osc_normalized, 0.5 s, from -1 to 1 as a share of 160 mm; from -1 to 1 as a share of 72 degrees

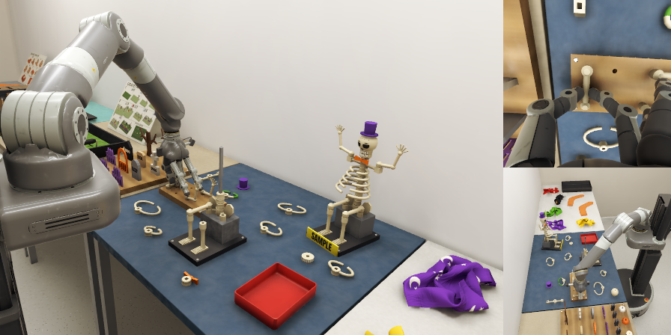R 512 482 46, 5 1 -100, 19 -98 0, 5, tips 0 -17 175, 30 118 162, 0 11 177, -30 119 162. Base. Camera -13 -755 636, 54 76 -37, 82 -56 5

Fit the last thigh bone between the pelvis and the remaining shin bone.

[-0.003, -0.008, 0.139, 0.000, 0.000, 0.000, 1.00, 0.000, 0.000, 0.000, 0.000, -0.076, 0.051, 0.000, 0.000, 0.000, 0.000, -0.071, 0.047, 0.000, 0.000, 0.000]
